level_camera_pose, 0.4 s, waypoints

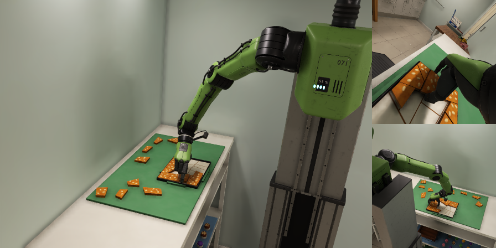R 42 736 1310, -3 99 -10, -16 -10 -98, 44, tips 15 6 124, 15 86 125, 6 43 68, -10 41 60. Base. Camera 1618, 3 36 93, 100 -7 0
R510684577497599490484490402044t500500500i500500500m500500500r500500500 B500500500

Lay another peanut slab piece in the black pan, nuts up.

R510682577500599490484490402050t500496500i500505500m500500502
